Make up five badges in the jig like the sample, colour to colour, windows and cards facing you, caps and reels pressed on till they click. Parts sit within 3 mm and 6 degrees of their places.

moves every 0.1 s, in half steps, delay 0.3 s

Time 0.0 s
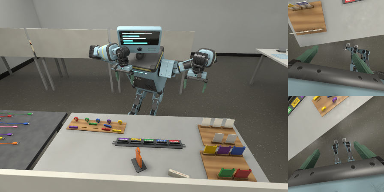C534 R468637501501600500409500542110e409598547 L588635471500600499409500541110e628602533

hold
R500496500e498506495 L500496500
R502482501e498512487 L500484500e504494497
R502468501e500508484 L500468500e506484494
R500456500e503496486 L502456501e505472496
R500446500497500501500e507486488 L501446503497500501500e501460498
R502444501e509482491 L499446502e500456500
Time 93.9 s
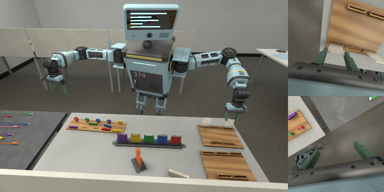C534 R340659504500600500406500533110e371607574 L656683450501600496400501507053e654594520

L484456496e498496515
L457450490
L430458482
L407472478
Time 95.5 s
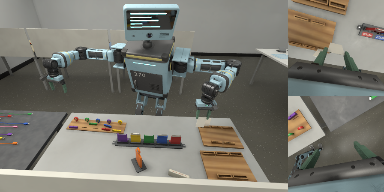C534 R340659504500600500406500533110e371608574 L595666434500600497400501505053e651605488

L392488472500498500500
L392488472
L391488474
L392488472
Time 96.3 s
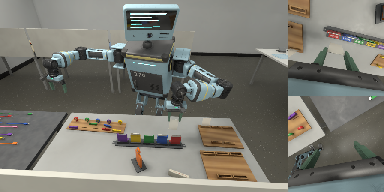C534 R340659504500600500406500533110e371608574 L548661422501600499400501504053e619620448

L424494481
L434500484
L448506487499498502500
L462510490
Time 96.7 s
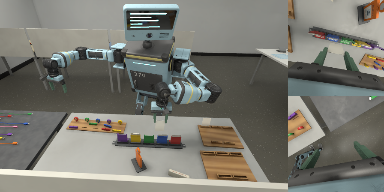C534 R340659504500600500406500533110e371608574 L527659417500600500400500504053e599620438

L476512494
L489512496
L494510499
L498508499
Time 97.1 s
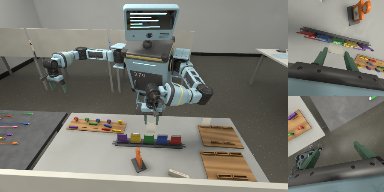C534 R340659504500600500406500533110e371608574 L515660414500600500400500503053e587621435

L500506500
hold
hold
hold
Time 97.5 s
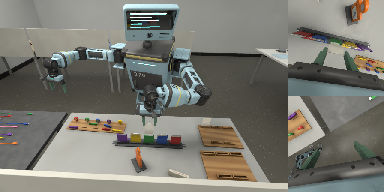C534 R340659504500600500406500533110e371608574 L513662414500600500400500503053e585622435

L502508501501500498500
L501514503
L501518503
L500520500502502501500
L500530500
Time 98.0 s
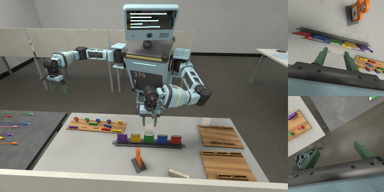C534 R340659504500600500406500533110e371608574 L513663414500600500400500503053e585623435

L500544500500500500500
L500556500
L500560500e503520506
L500552500
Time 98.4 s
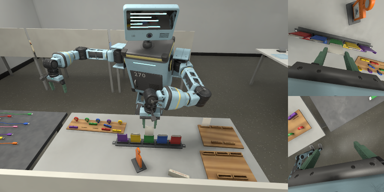C534 R340659504500600500406500533110e371608574 L513668414500600501400500504053e586625435

L500538500
L499526502
L500514500
hold
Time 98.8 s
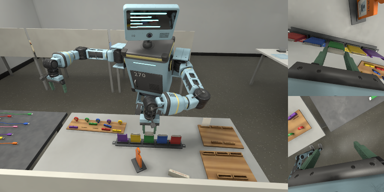C534 R340659504500600500406500533110e371607574 L513680414501600500400501504053e586629437

L500502500
hold
hold
L500500500500500500510
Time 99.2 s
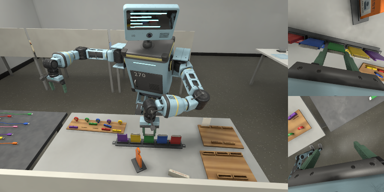C534 R340659504500600500406500533110e371607574 L513684414501600500400501504053e586631437

L500500500500500500509
hold
hold
L500490500
L500470500
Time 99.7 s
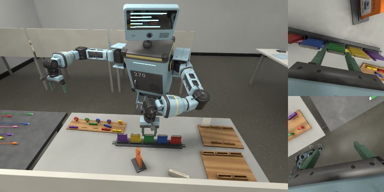C534 R340659504500600500406500533110e371607574 L513684414501600500400501504062e586631437

L516456504
L542456514
L571468525
L592482533
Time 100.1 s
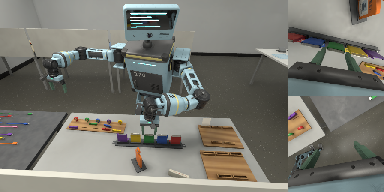C534 R340659504500600500406500533110e371607574 L513680414500600500400500504062e586630437

L602494538
L604500539502502501500e606484545
L605502538
L607502539
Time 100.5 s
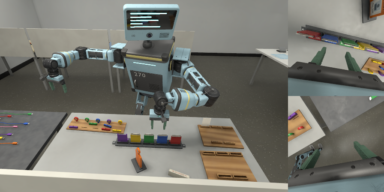C534 R340659504500600500406500533110e371607574 L530674420500600500400500504062e600627440

L607500539
L607500539
L605500538
L605502538500502500500
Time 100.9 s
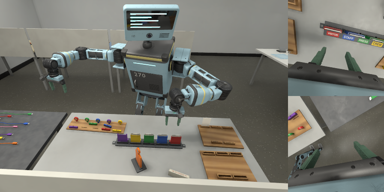C534 R340659504500600500406500533110e371608574 L553674428500600500400500505062e623624451

L605502538
L602500538
L602500538
L601502536
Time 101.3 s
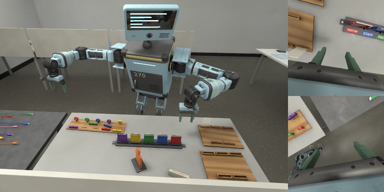C534 R340659504500600500406500533110e371608574 L576674436500600500400500506062e642615470

L593502534e523452595
L585502531
L575502526500502500500
L562506521
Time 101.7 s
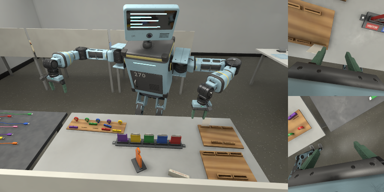C534 R340659504500600500406500533110e371608574 L598674445500600500400500506062e652602493

L544510515
L529514509
L518514505
L508510502
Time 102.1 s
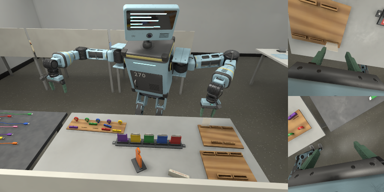C534 R340659504500600500406500533110e371608574 L613675450500600500400500507062e654594509

L502506501
hold
hold
hold
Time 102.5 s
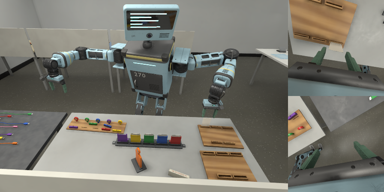C534 R340659504500600500406500533110e371608574 L617677451500600500400500507062e654593511

L499510502496500500500
L499520506491500500500
L499524506
L499522502
L498514499498500499500
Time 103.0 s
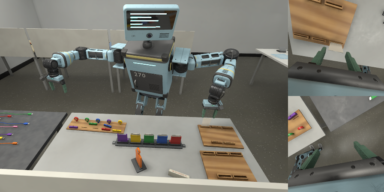C534 R340659504500600500406500533110e371608574 L616679451500600499400500507062e654593511

L501504498
hold
hold
L500500500500500500488
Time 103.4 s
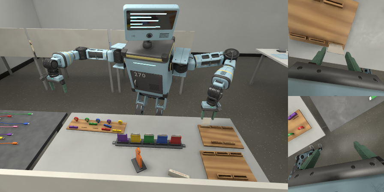C534 R340659504500600500406500533110e371608574 L616683452501600495400501507062e654593511

hold
hold
hold
L500496500500500500496
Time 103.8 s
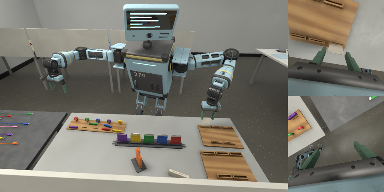C534 R340659504500600500406500533110e371608574 L616683452501600495400501507054e654593511

L500480500
L496460500
L472448493e503506504
L446444486
L420456479
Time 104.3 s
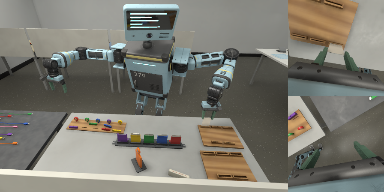C534 R340659504500600500406500533110e371608574 L616681452501600495400501507053e654592512

L402474475503500499500
L394486473
L392490472502498501500
L392490472
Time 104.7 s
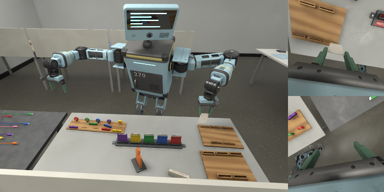C534 R340659504500600500406500533110e371607574 L606670449501600495400501507053e654595508

L392490472
L392490472
L392490472e423548391
L392490472
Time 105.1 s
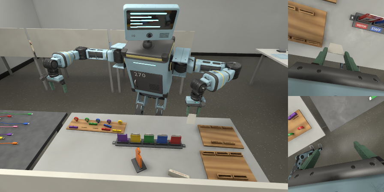C534 R340659504500600500406500533110e371607574 L582667443501600497400501506053e648608483

L392490472500500500500
L391490474502498501500
L392492472
L392492472
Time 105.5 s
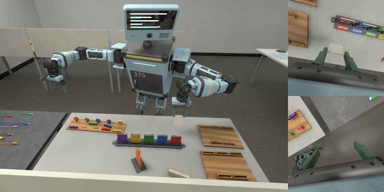C534 R340659504500600500406500533110e371608574 L558665437501600497400501506053e632619459

L391490474500500500500e395494446
L391490474e397478454
L392490472e396480465
L392490472502500501500e394490473
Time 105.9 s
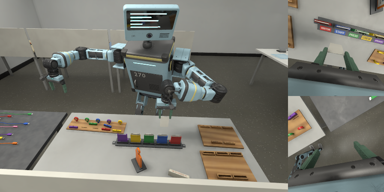C534 R340659504500600500406500533110e371608574 L535663431501600498400501505053e609624443

L392490472e393492482
L394492473e394490489
L396490472499498502500
L403492473
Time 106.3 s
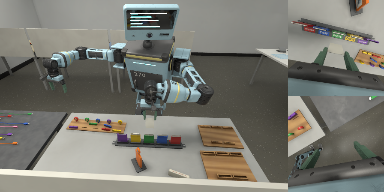C534 R340659504500600500406500533110e371607574 L511661425501600499400501504053e585621435

L412492477
L424496481
L435502482
L450508486
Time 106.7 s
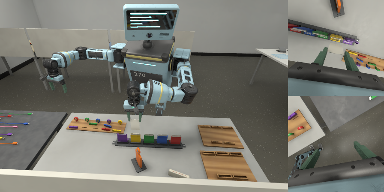C534 R340659504500600500406500533110e371608574 L489659420501600500400501503053e562618434

L465512490
L479514493
L489514496
L497512498
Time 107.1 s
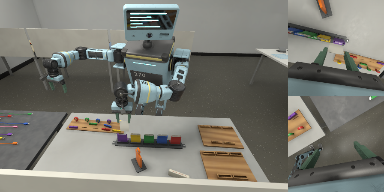C534 R340659504500600500406500533110e371607574 L474659416501600500400501503053e547616437

L500508500
hold
hold
hold
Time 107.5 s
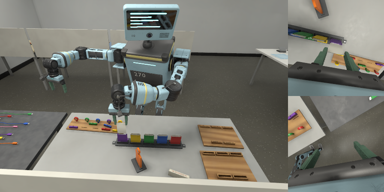C534 R340659504500600500406500533110e371607574 L471662415500600500400500504053e543617438

L500506500502500501500
L501514503
L501518503
L501518503
L500530500
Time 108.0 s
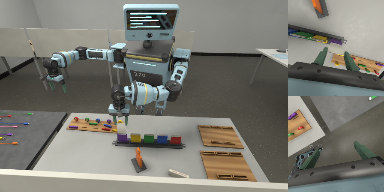C534 R340659504500600500406500533110e371607574 L471663415500600500400500504053e544618438

L500544500e502516501
L500556500
L500560500
L500552500
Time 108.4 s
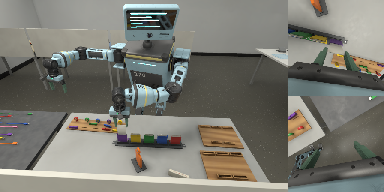C534 R340659504500600500406500533110e371607574 L471668416500600500400500503053e544620438

L500540500
L498524499
L500514500
L500504500
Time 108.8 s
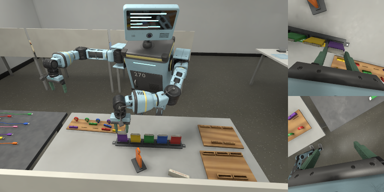C534 R340659504500600500406500533110e371608574 L471680416500600500400500503053e544626439

hold
L500502500
hold
L500502500500500500517
